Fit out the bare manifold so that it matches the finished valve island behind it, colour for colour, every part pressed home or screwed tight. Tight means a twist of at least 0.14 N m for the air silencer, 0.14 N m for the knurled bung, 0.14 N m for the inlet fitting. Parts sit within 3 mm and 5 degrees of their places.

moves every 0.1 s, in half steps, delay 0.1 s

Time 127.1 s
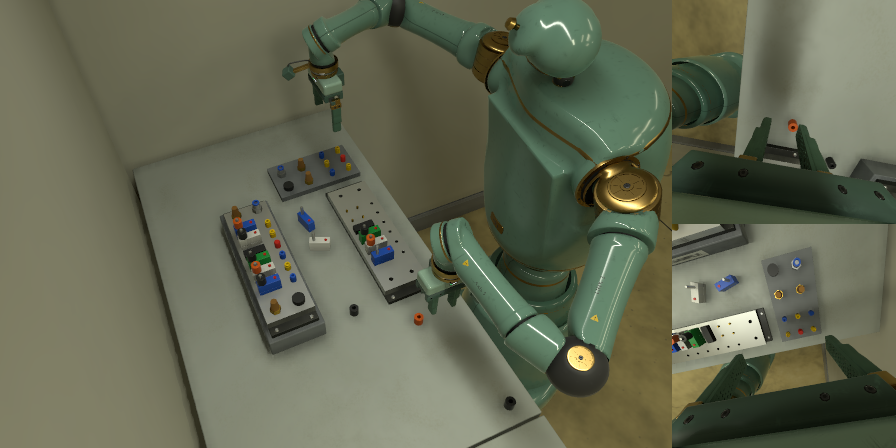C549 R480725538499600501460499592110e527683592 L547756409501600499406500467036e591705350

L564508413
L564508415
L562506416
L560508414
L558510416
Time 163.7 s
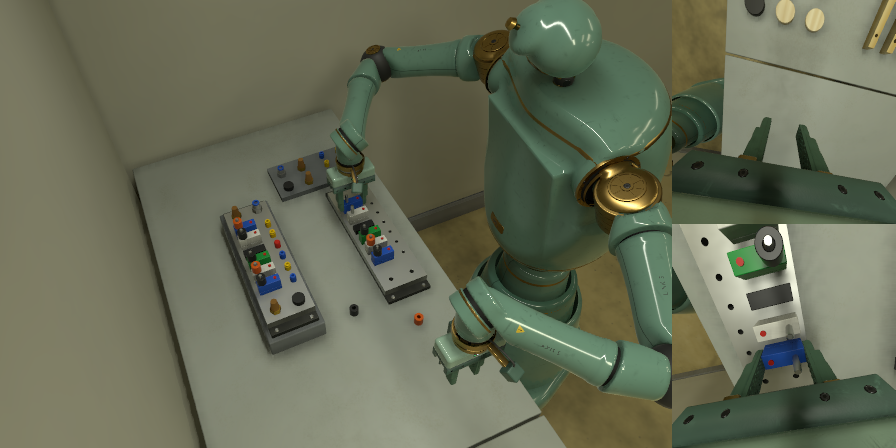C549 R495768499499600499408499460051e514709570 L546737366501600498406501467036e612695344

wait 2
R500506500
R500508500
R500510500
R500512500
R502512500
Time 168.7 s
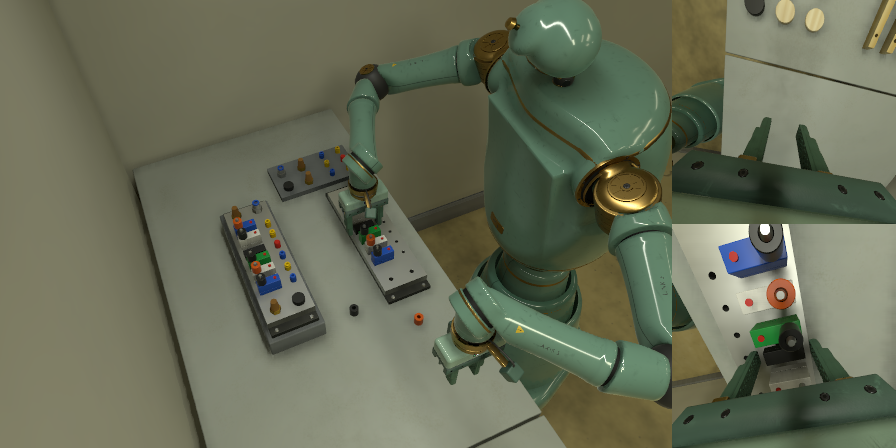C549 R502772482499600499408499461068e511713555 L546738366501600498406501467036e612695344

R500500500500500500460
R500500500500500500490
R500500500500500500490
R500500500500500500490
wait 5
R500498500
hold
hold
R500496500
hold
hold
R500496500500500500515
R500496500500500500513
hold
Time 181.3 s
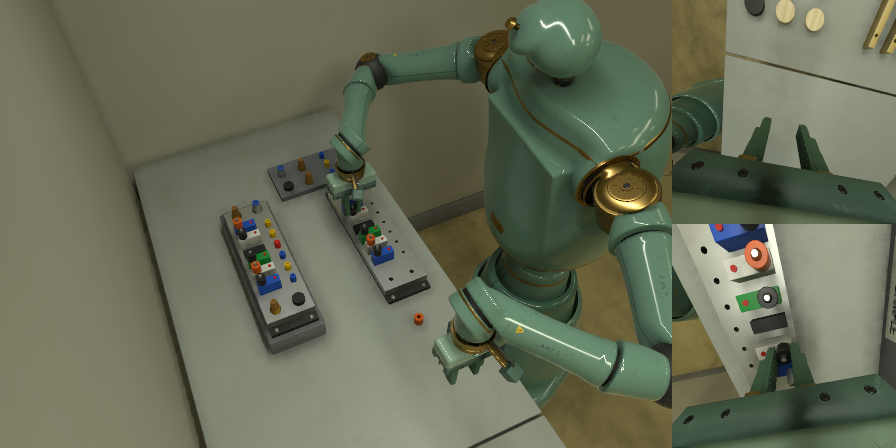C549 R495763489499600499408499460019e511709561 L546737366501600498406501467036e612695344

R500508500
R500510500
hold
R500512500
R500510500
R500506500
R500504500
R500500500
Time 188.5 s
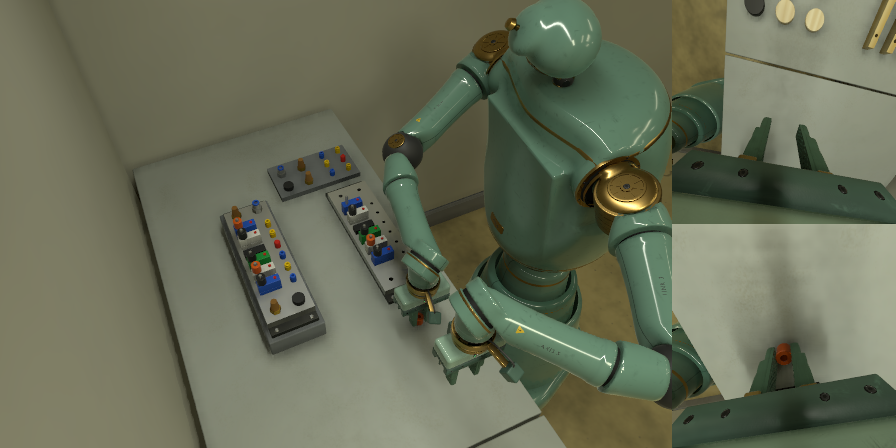C549 R532779419499600499408499460020e525716491 L546738366501600498406501467036e612695344

R500492500
R500486500
R500474500
R502466500
R502454500
R502442500
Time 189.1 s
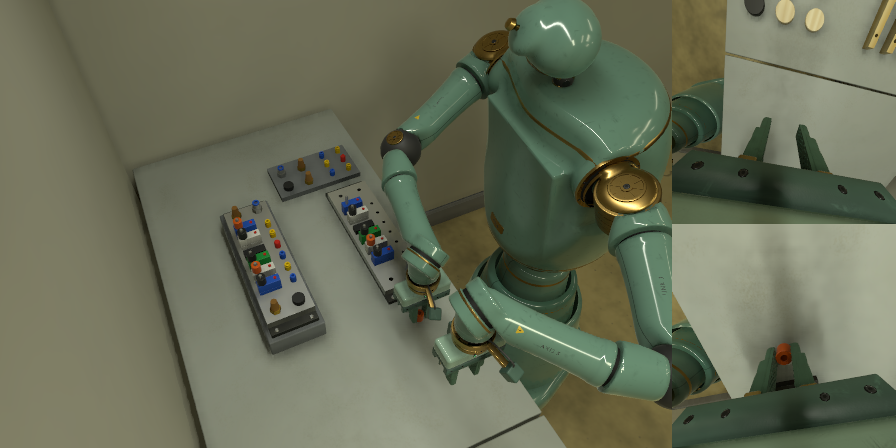C549 R531774419499600499408499460020e524713491 L546738366501600498406501467036e612695344

R502428500500500500500
R500418504
R491418524
R480428547
R465452571
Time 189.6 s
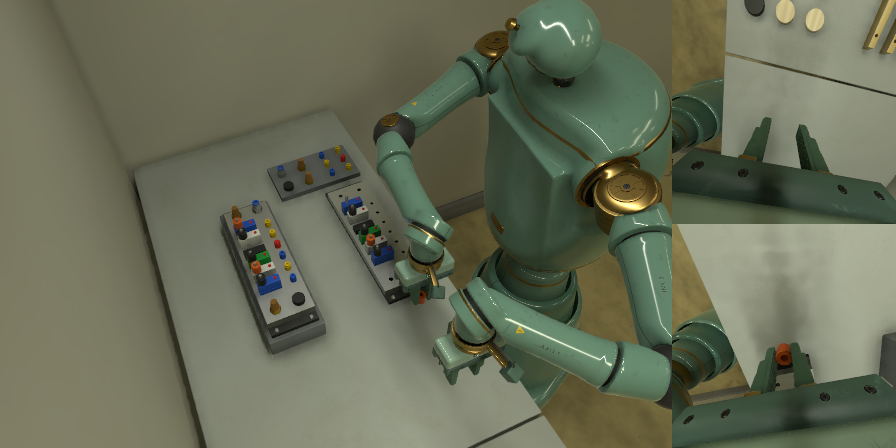C549 R530754421499600498408498460020e517700496 L546738366501600498406501467036e612695344

R456476586
R452492594
R450498596e466506595
R452500596e474510595
R454502596
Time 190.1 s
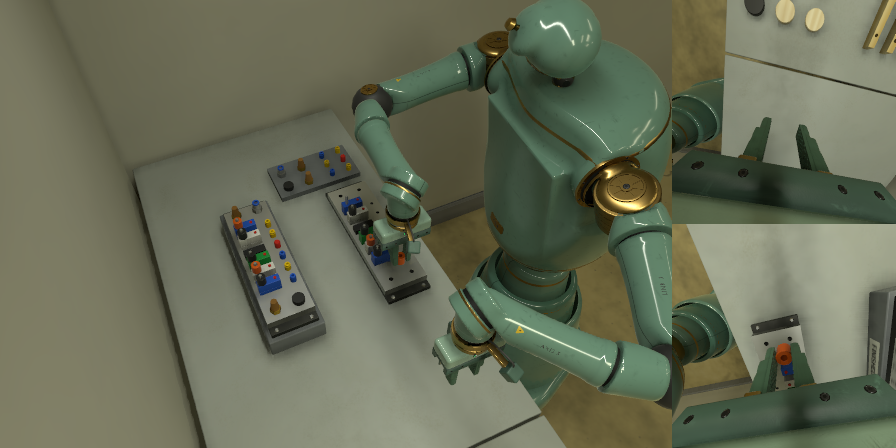C549 R520749441499600498408498460020e508698514 L546738366501600498406501467036e612695344

R454504596
R454506596
R452506596
R450504596
R450504594e510512591
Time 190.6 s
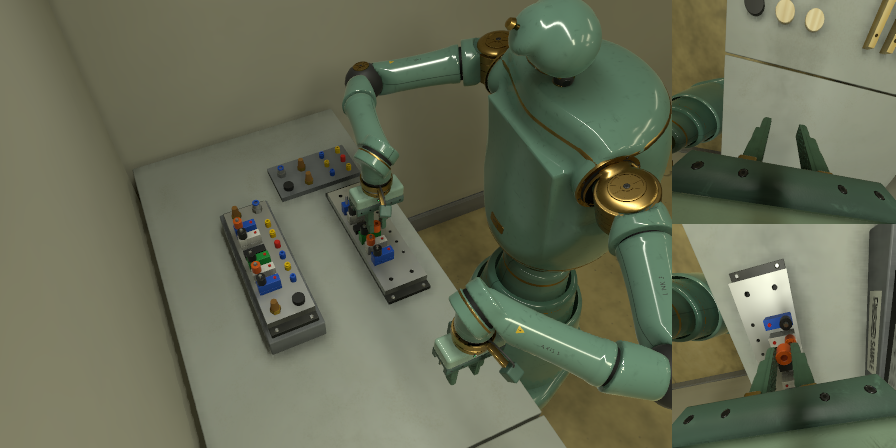C549 R506750468499600498408499460020e505700544 L546738366501600498406501467036e612695344

R454504590
R458504584
R465502577
R471504565
R476504553
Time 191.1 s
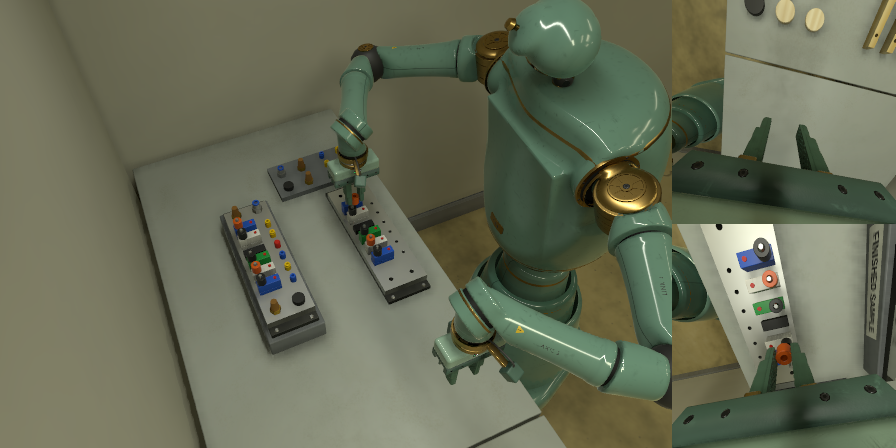C549 R496751488499600499408499460020e509701560 L546737366501600498406501467036e612695344

R482510537
R489516526
R494516512
R498512504
hold
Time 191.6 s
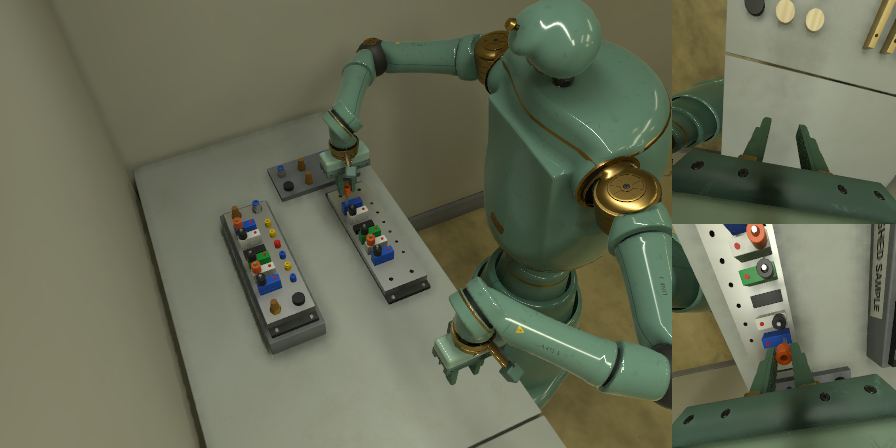C549 R492754497499600499408499460020e512703567 L546738366501600498406501467036e612695344

R502502500
hold
hold
R500500502
R500502502
R500504502
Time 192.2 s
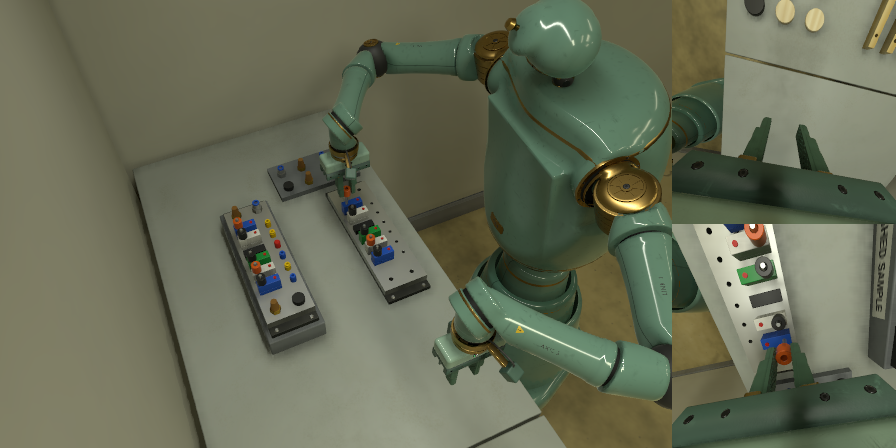C549 R492755497499600499408499460020e512704568 L546738366501600498406501467036e612695344

R500504502
R500504502
R500504502
R500504500
R500504500
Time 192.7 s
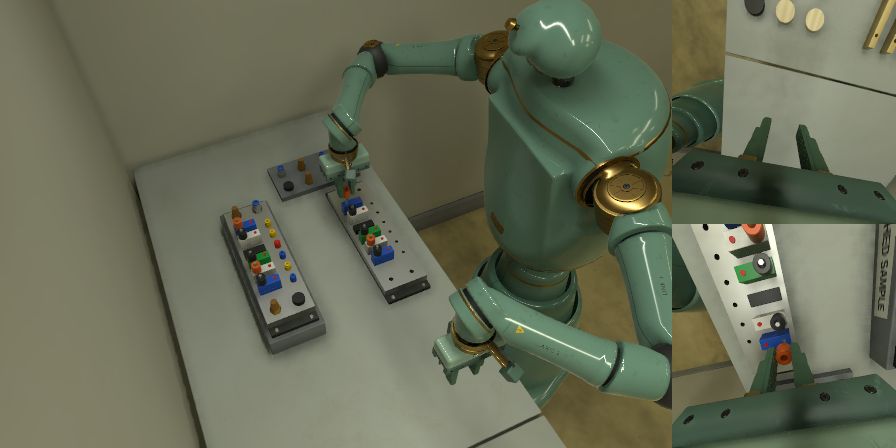C549 R491756498499600499408499460020e512704568 L546738366501600498406501467036e612695344

R502506500
R502506500
R502506500
R502504500
R502502500
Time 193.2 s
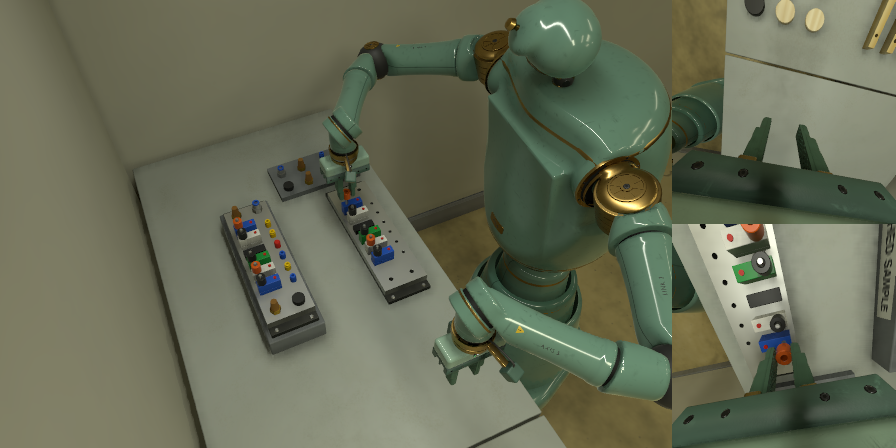C549 R492758498499600499408499460020e512705568 L546738366501600498406501467036e612695344

hold
hold
R500502500
R500508500
R500510500
R500510500
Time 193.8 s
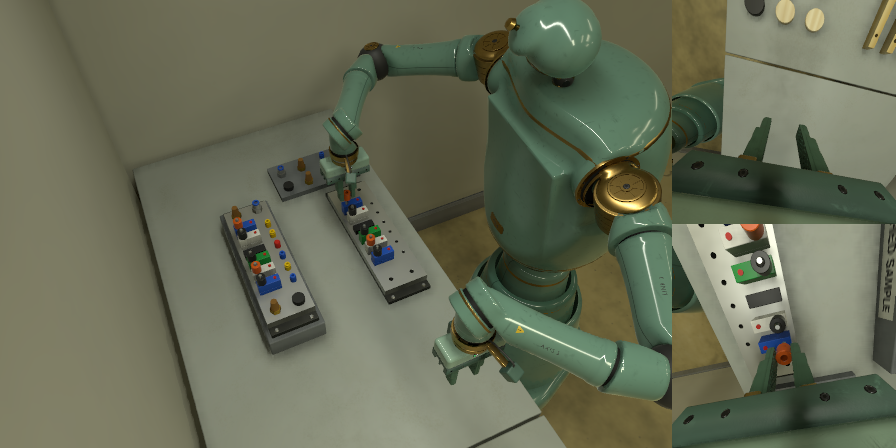C549 R492759497499600499408499460020e513706568 L546738366501600498406501467036e612695344

R500510500
R502510500
R502510502
R500508502
R500506502
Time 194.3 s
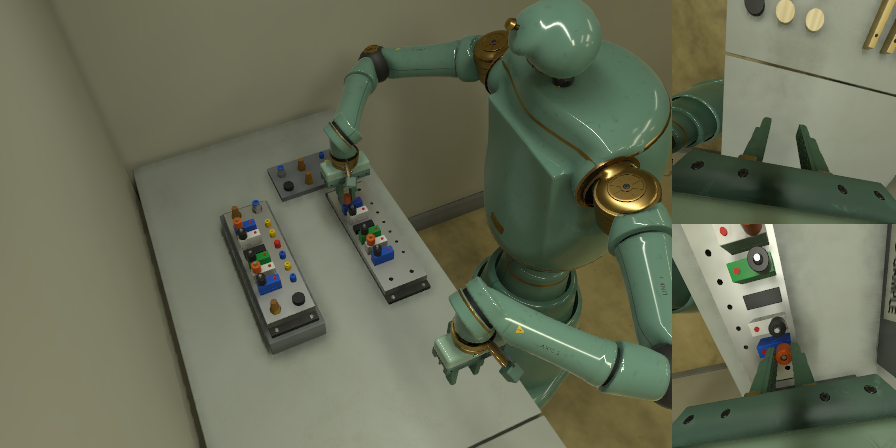C549 R492762498499600499408499460020e513708568 L546738366501600498406501467036e612695344

R500506500
R500506500
R500504500
R500504500
R500506500
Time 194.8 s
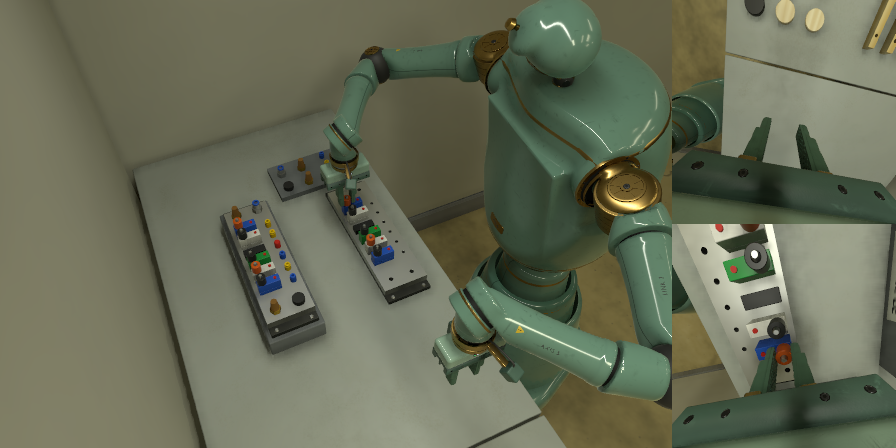C549 R492763497499600499408499460020e513709568 L546737366501600498406501467036e612695344

R500510502
R500512502
hold
R500514500
R500512502
R500508502
R500506502
R500504502
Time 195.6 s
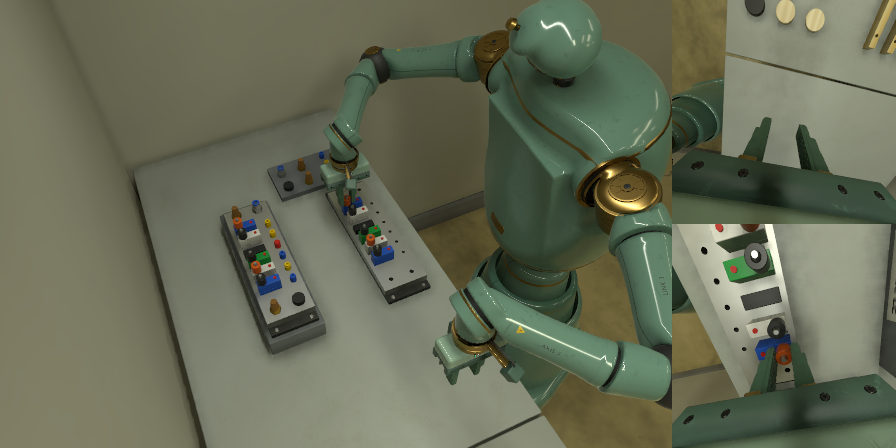C549 R492763497499600499408499460020e513709568 L547738366501600498406501467036e612695344

hold
R500502500
hold
hold
R500502502500500500515
R500502502500500500512
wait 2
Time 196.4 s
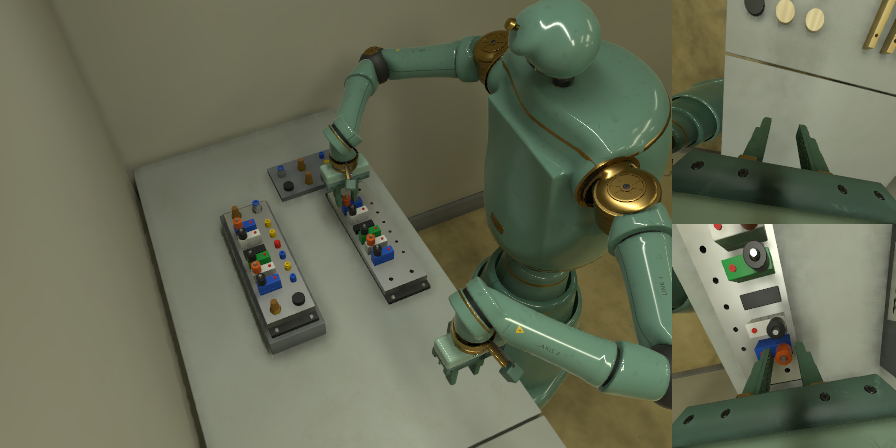C549 R491764498499600499408499460032e513709568 L546738366501600498406501467036e612695344

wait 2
R500494500
R502486500
R502470500
R502460502500502500500
R500460508500516500500
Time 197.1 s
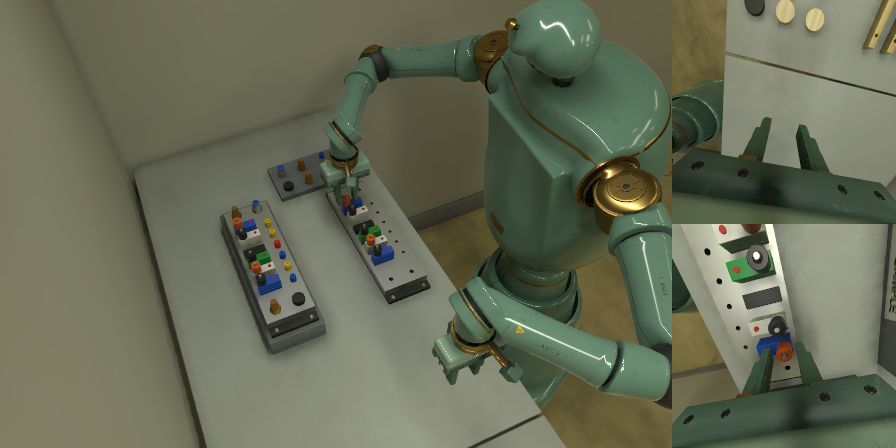C549 R492760498499600499408499460032e513706568 L546737366501600498406501467036e612695344

R497466516500530500500
R493478526500536500500
R493486534500538500500
R490494538500540500500
R490498538500540500500
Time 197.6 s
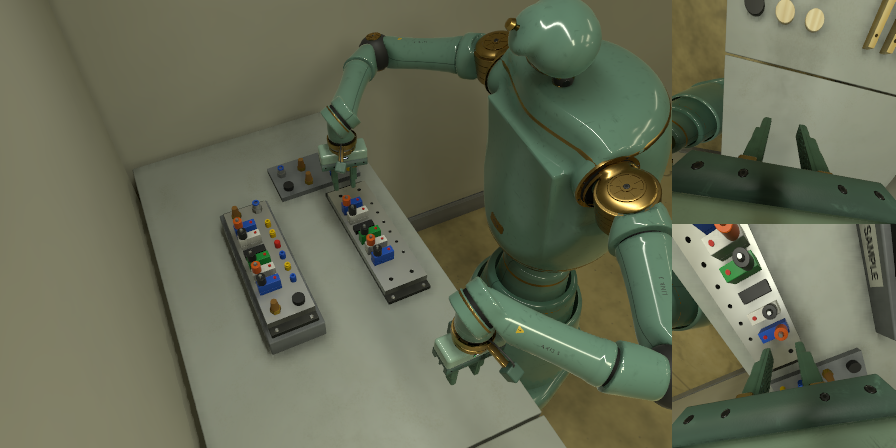C549 R490753504499600499401498488032e514700574 L546738366501600498406501467036e612695344

R490502538500538500500
R492502540500538500500
R492504540500538500500
R492504542500538500500
R490506542500538500500
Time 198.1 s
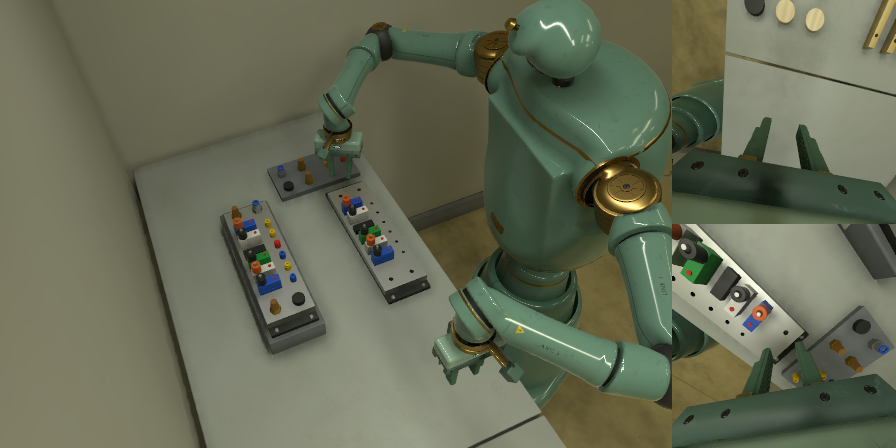C549 R487754514498600499403499523032e519698581 L546737366501600498406501467036e612695344

R490506538500538500500
R491506536500538500500
R488506538500540500500
R488506538500538500500
R488506538500538500500
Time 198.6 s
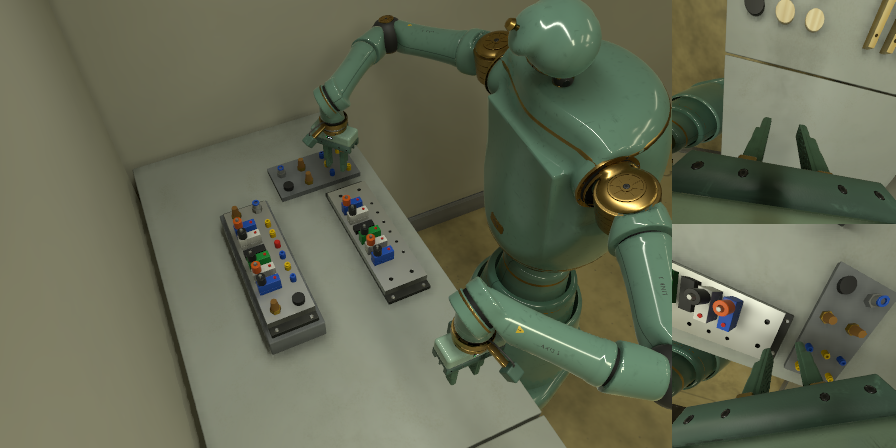C549 R484756524498600500417499556032e523697587 L546738366501600498406501467036e612695344

R490508538500538500500
R492510538500540500500
R493514536500540500500
R493516532500538500500
R493524528500538500500
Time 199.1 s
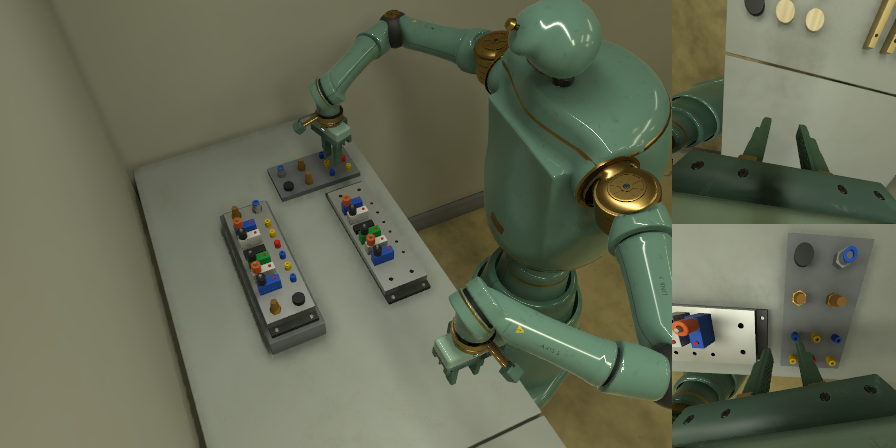C549 R481759534499600500441499581032e527697592 L546737366501600498406501467036e612695344

R495530520500536500500
R500536512500524500500
R502538504500512500500
R502532500
R500518500
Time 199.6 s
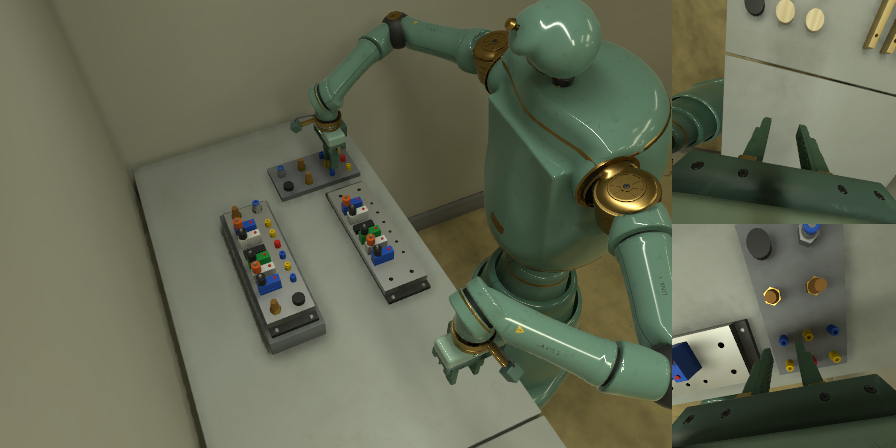C549 R481767538499600501461499592032e528700592 L546738366501600498406501467036e612695344

R500508500
hold
hold
hold
R500504502
R500510502
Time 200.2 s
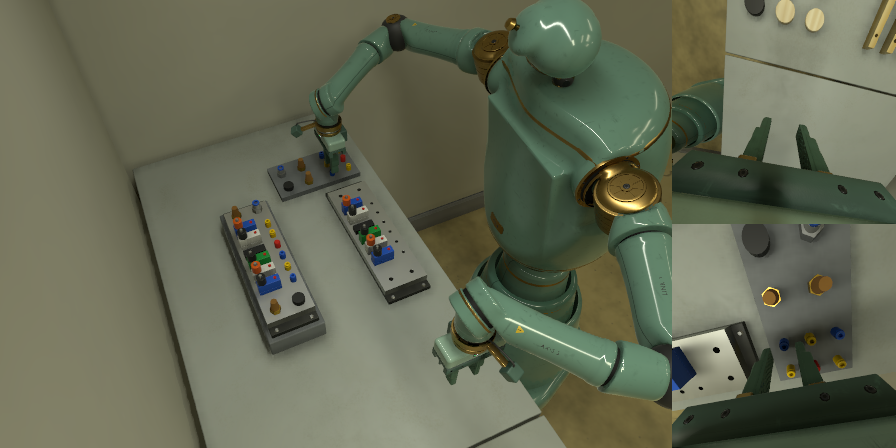C549 R480769538499600501461499592032e528700592 L546738366501600498406501467036e612695344

R500514500
R500516498
R500518500
R500516502
R500514500
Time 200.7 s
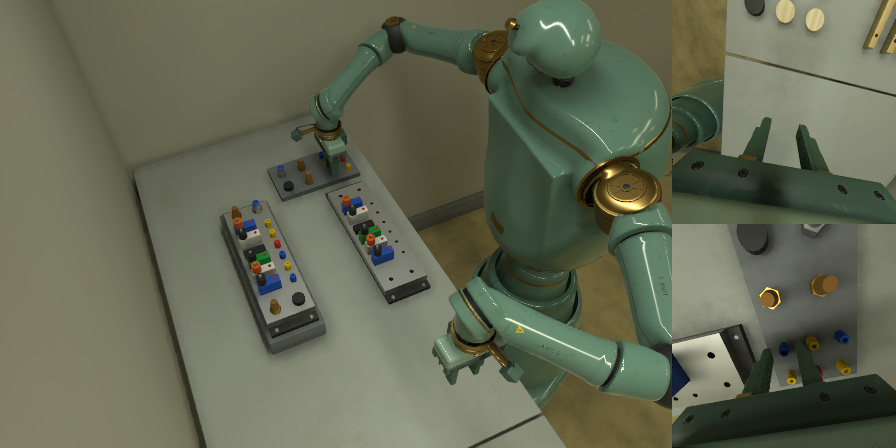C549 R480774538499600501461499592032e527702591 L546738366501600498406501467036e612695344

R502510500
R502506500
hold
hold
hold
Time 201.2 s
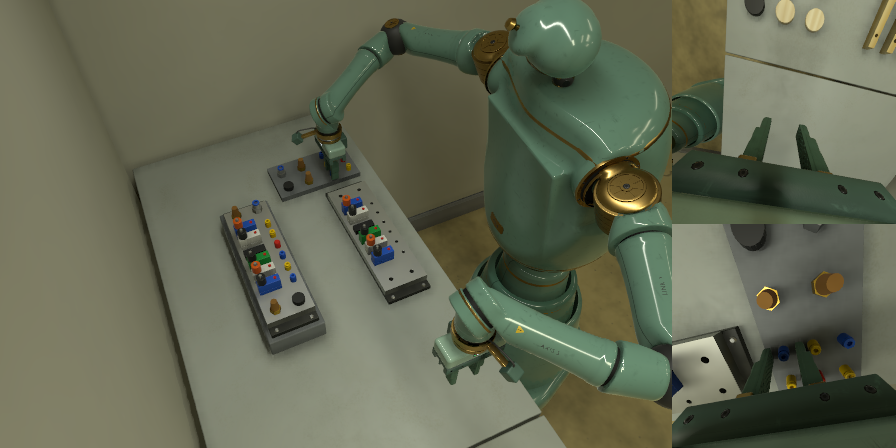C549 R480776538499600501461499592032e527703591 L546738366501600498406501467036e612695344

R500500500500500500468
hold
hold
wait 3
R502492500
R502486500
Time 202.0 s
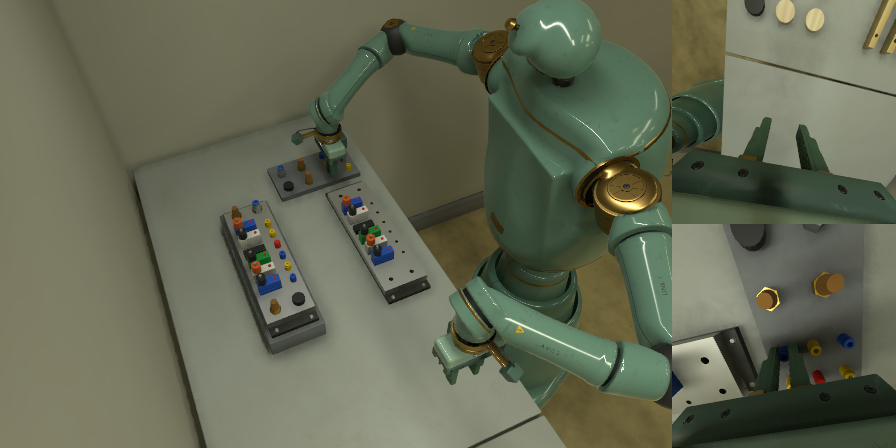C549 R480775538499600501461499592014e527703591 L546738366501600498406501467036e612695344

R500474502
R500466500
R502454498
R504448492
R517450473
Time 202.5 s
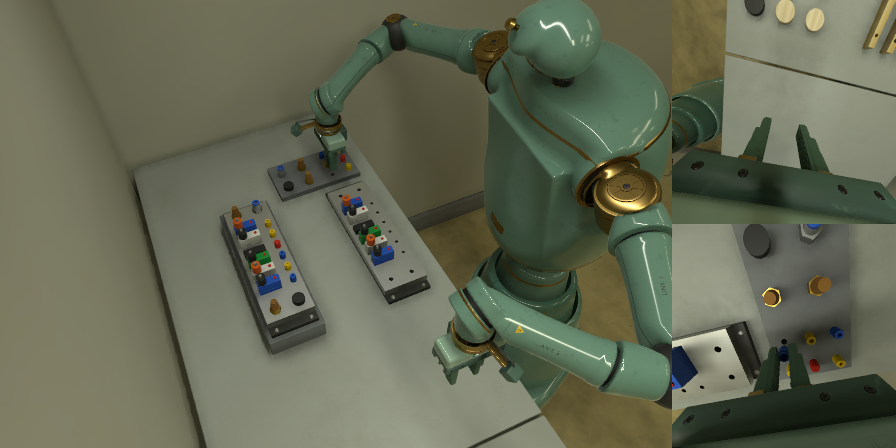C549 R481766537499600501461499592014e528699592 L546738366501600498406501467036e612695344

R532460451
R543476432
R549492420
R554500412
R554498410
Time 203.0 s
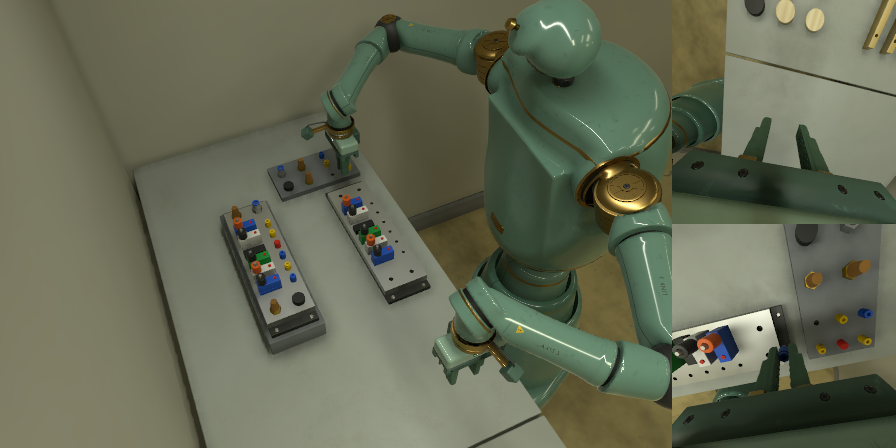C549 R491760520499600501461499592014e522699585 L546738366501600498406501467036e612695344

R552496410
R552496414
R552498414
R552498416
R554498412
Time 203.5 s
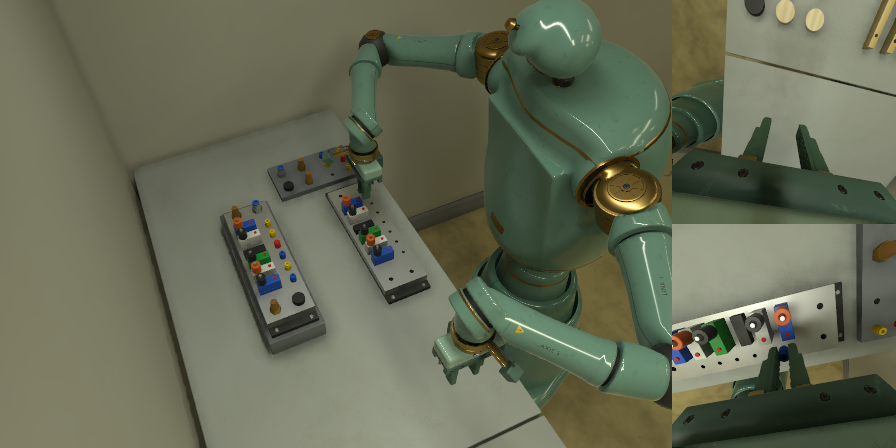C549 R505760497499600501461499592014e512700568 L546738366501600498406501467036e612695344

R554496412
R552498412
R550500416e482508409
R545502422e489510415
R543506430e495510422
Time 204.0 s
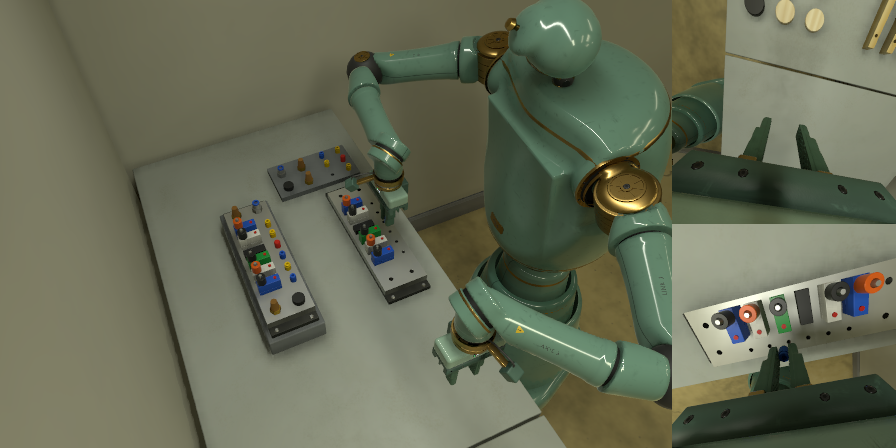C549 R517760476499600501461498592014e506700550 L546738366501600498406501467036e612695344

R536512441
R530520453
R517528473
R508530490
R504524500
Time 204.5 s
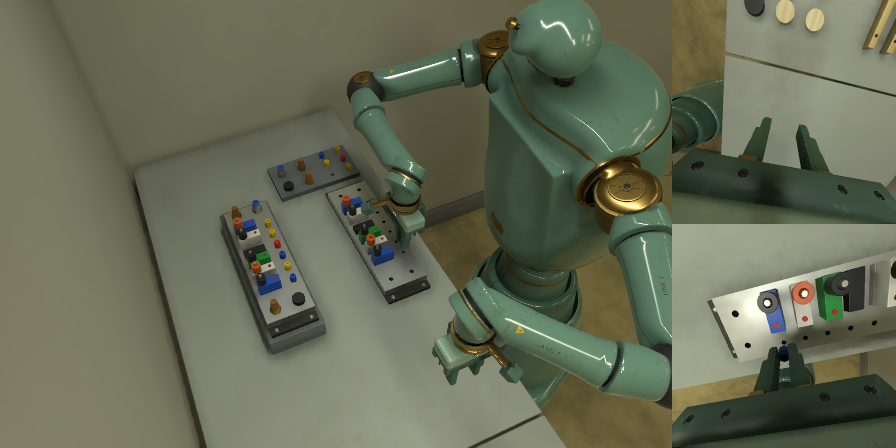C549 R524766464499600501461499592014e506705534 L546738366501600498406501467036e612695344

R502514502
R500506500
R500502500
hold
hold
hold
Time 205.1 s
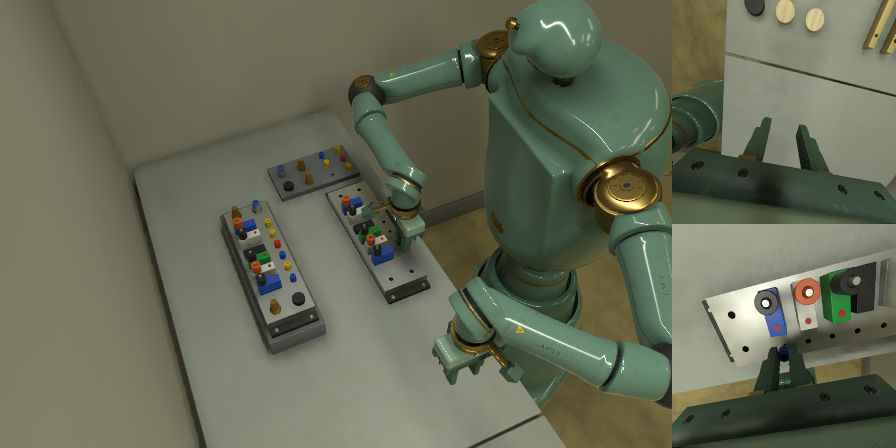C549 R524768464499600501461499592014e506706534 L546738366501600498406501467036e612695344

R502500502
R502502504
R502504504
R502504502
hold
R502502500
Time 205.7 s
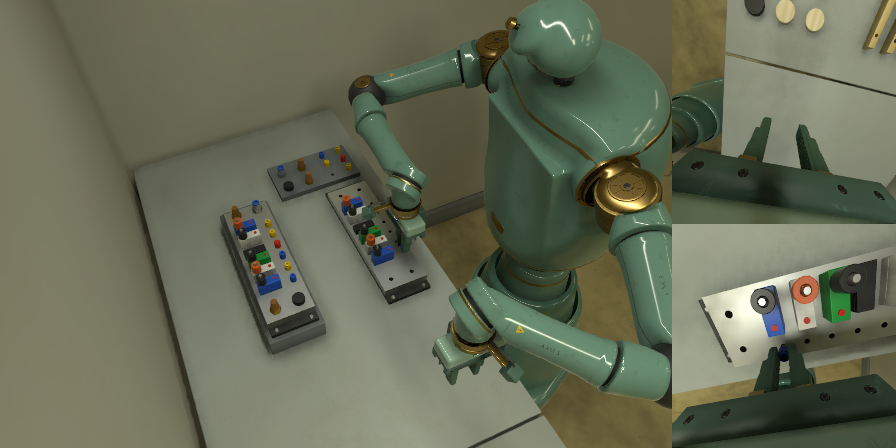C549 R525769465499600501461499592014e507707534 L546738366501600498406501467036e612695344

R502504500
R502504500
R500504500
R500504500
R502504502
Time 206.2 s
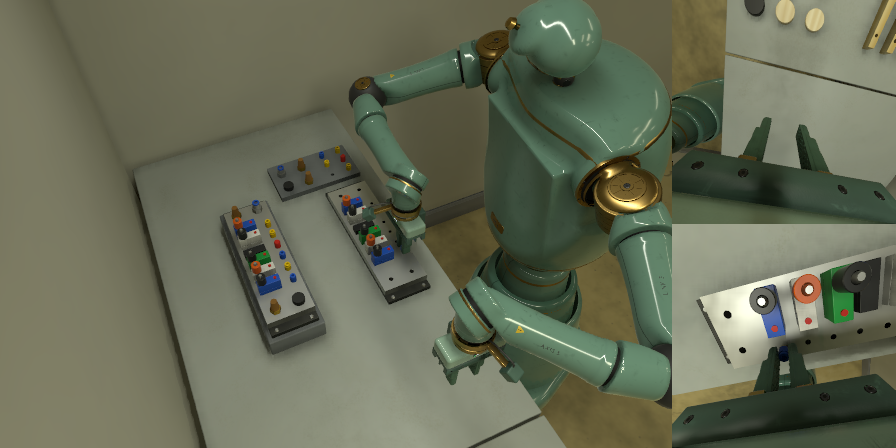C549 R525770465499600501461499592014e507708534 L546738366501600498406501467036e612695344

R502504502
R502504502
hold
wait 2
R502502502
R502504502
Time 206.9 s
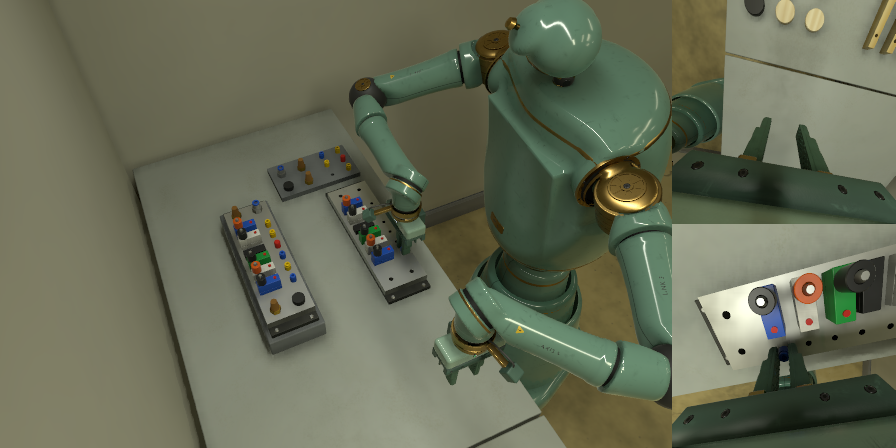C549 R525771465499600500461499592014e507708534 L546738366501600498406501467036e612695344

R502506502
R502506502
R502506502
R502506502
R502508502
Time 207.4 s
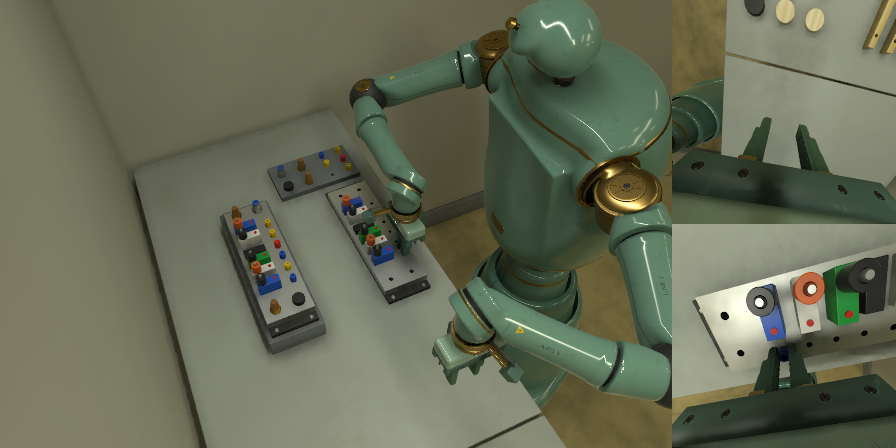C549 R525772465499600500461499592014e507709534 L546738366501600498406501467036e612695344

R502510502
hold
hold
R502510502
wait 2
R502506502
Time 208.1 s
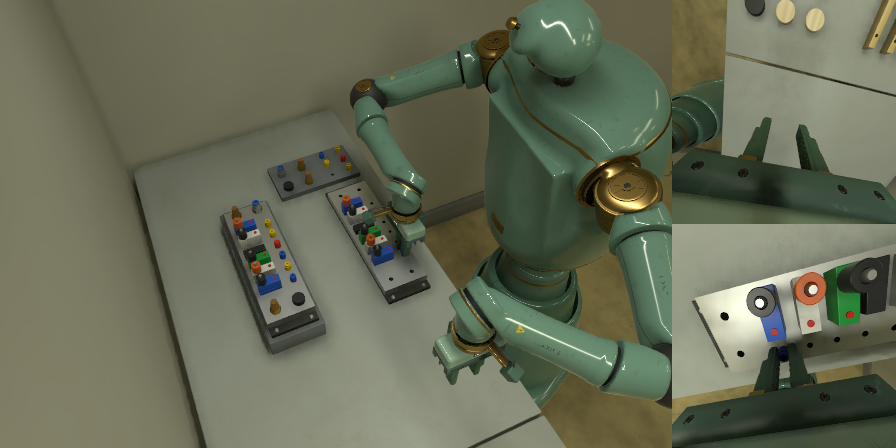C549 R525772464499600501461499592014e507709534 L546738366501600498406501467036e612695344

R502504502
R502500504
R502498504
R502496504
R502494502
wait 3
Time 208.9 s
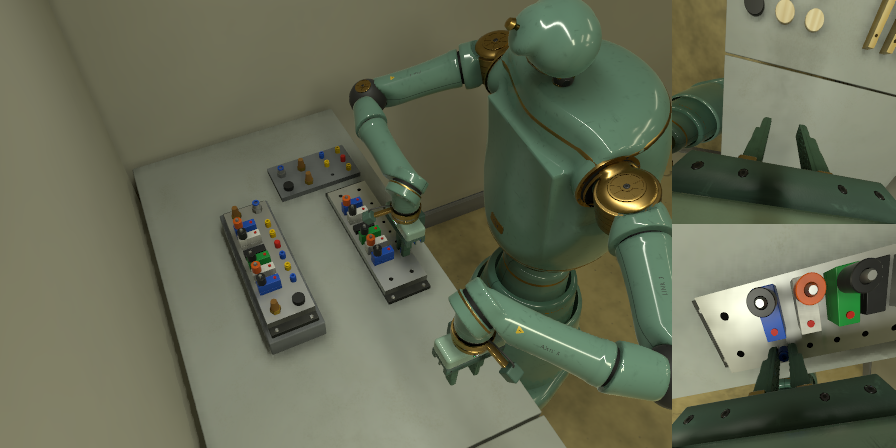C549 R525772464499600501461499592014e507709534 L546738366501600498406501467036e612695344

R502494502500500500515
R502494502500500500513
hold
R500498502
hold
hold
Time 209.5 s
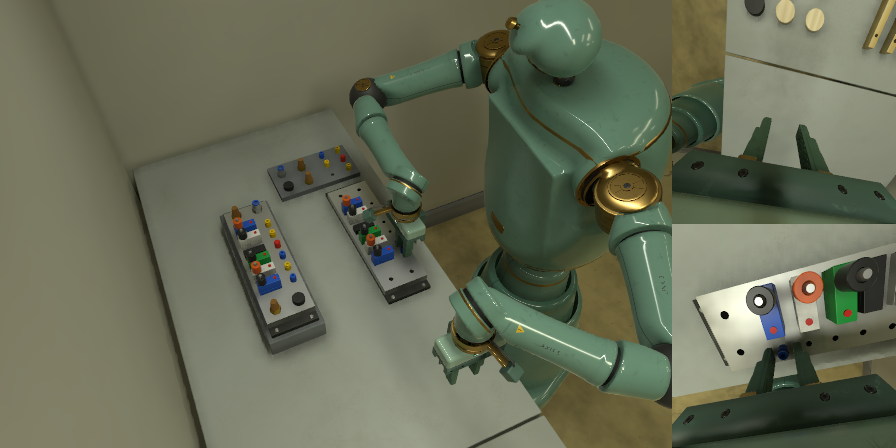C549 R525771465499600501461499592027e507709535 L546738366501600498406501467036e612695344

hold
R502494500
R502486500
R502474500
R500464504
R493462522e493476524
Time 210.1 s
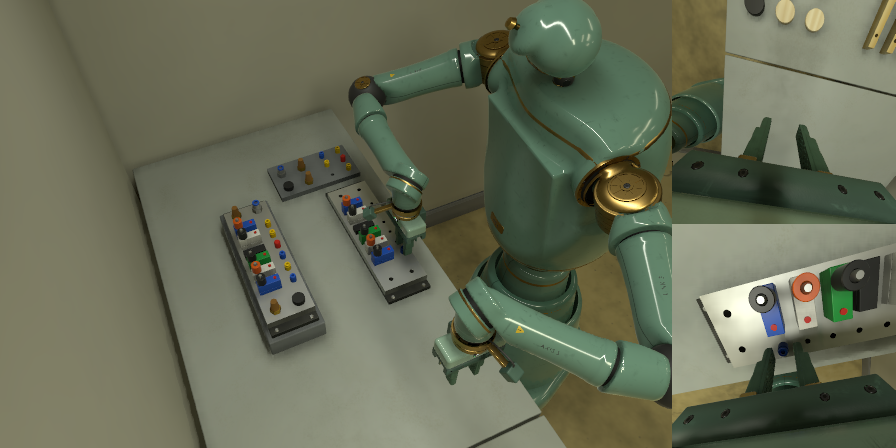C549 R525768465499600501461499592027e506705535 L546738366501600498406501467036e612695344

R484466541e496480544
R475478563e499486566
R469486577e507490582
R464496587e514498595
R462500591
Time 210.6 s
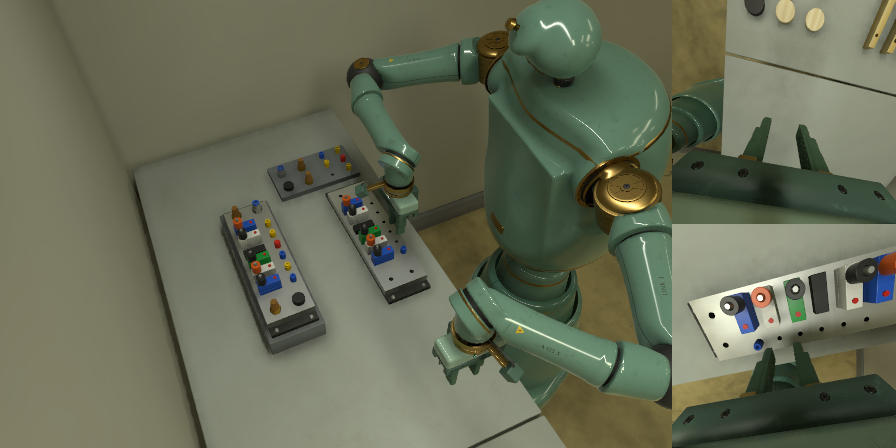C549 R519761479499600500461499592027e507702553 L546737366501600498406501467036e612695344

R462504593
R462502591
R464502593
R466502593
R464502593
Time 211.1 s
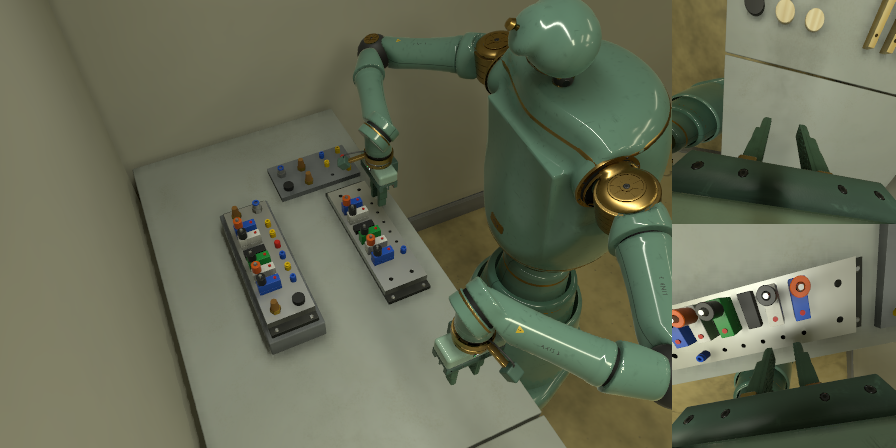C549 R510762501499600500461500592027e514701573 L546738366501600498406501467036e612695344

R464502593
R462502595
R460502594
R462504591
R462504585
